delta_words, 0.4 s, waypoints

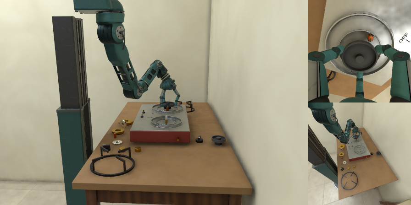R 81 411 1616, 0 100 0, -99 0 12, 83, tips 0 -50 152, 43 25 152, -44 25 152. Base. Camera 527, 0 24 97, 100 1 0

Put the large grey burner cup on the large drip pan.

R down 6 close 15t500517497i478488495m522487495 B500500500
